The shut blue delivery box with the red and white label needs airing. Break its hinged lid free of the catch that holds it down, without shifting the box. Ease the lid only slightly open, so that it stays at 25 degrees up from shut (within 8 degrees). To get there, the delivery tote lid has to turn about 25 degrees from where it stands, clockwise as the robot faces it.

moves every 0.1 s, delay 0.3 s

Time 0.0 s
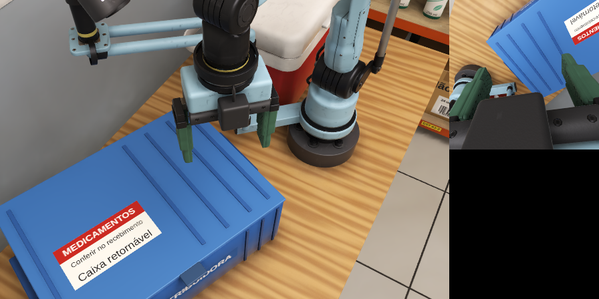C552 R502627345500600500403500475094

hold
R499502497500499500500
R497507492500497501495
R493516483499494501500
R489526473499491502496
R487534468499488503500
R487538468499487503497
R487541471498487503500
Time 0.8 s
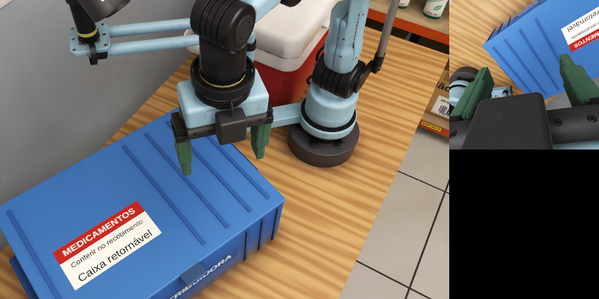C552 R500633339499600499405498469085

R488543473498487503496
R490545477498487503500
R491547481498487503500
R492545486499489503500
R494542490499492502500
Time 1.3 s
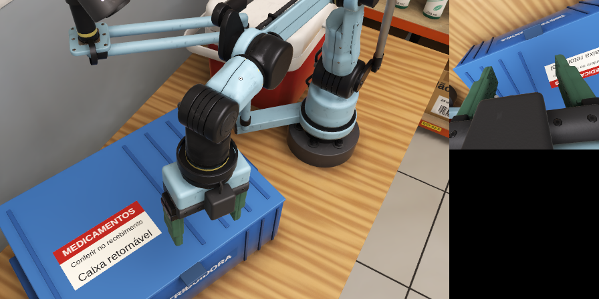C552 R495651326494600496413493451078

R496533494499495501500
R498522497
R498511499
R499504500
R500501500
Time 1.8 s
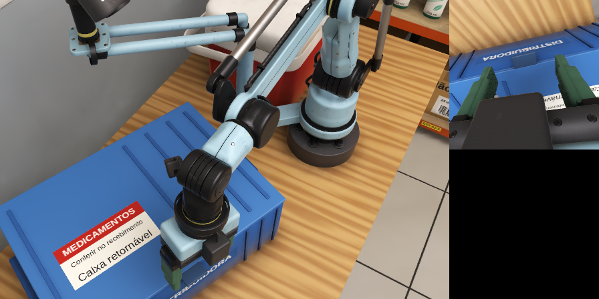C552 R492670320492599493422489438078

hold
hold
R500505501500500500494
R500510501500500500486
R499516501
R498520500500500500484
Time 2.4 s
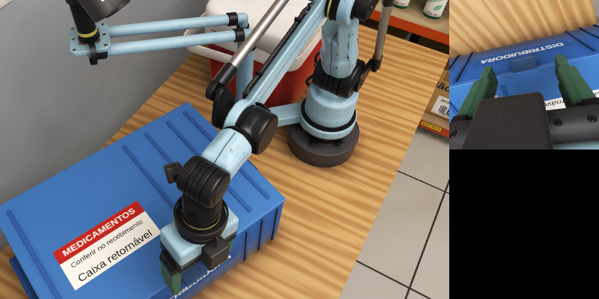C552 R491673320492599493422489438078

R498521499
R499519499
R499513499
R499509500500500500460
R499505500500500500460
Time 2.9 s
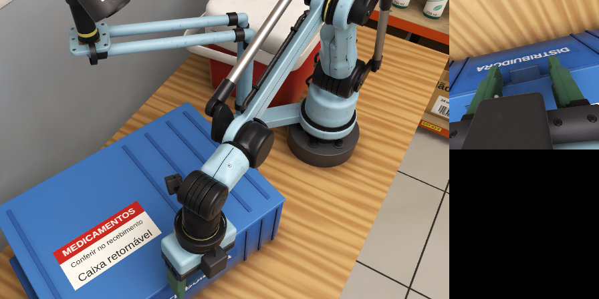C552 R491681320492599493422489438062

R500502500500500500460
R500501500500500500490
R500501500500500500490
R500501500500500500490
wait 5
R500499500
R500495499499500499500
R500488499498500498500
R500481500497500498500
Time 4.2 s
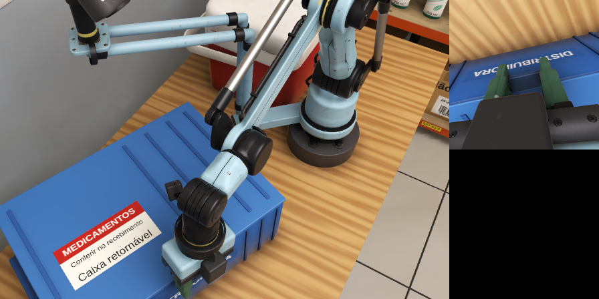C552 R491684320492599493422489438040

R499474500496500497500
R499469501495500497500
R497464503494500496500
R496461504494500496500
R495459506494500495500
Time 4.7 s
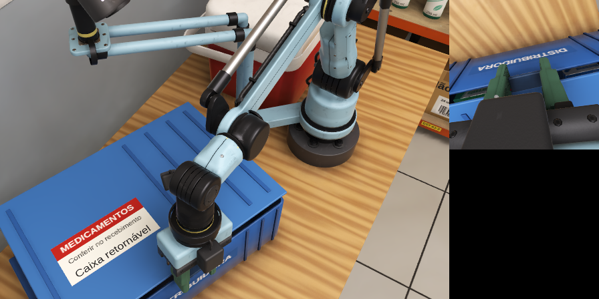C552 R491675320497599487421490439040

R494461508494499495500
R494465508494499496500
R494472508495499497500
R496480506
R497487504499499499500
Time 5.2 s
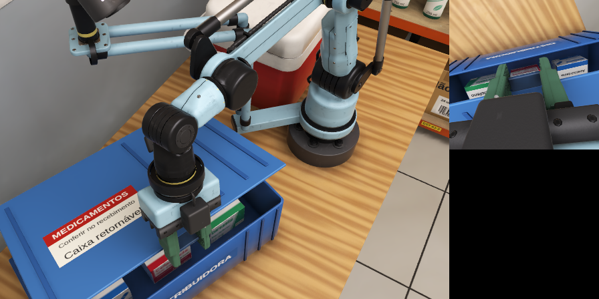C552 R488656323506597476420490441040

R499493502
hold
R500499500501498500500
hold
hold
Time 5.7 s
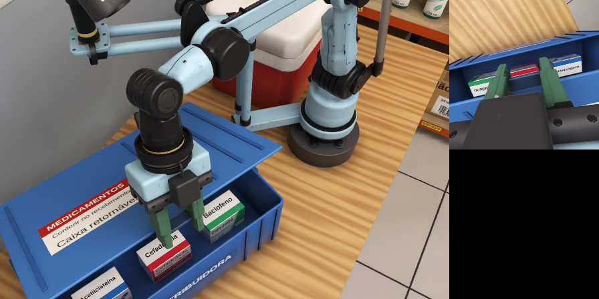C552 R487650325508596473420490441040

R500500500500499500522
hold
hold
hold
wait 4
R500497501
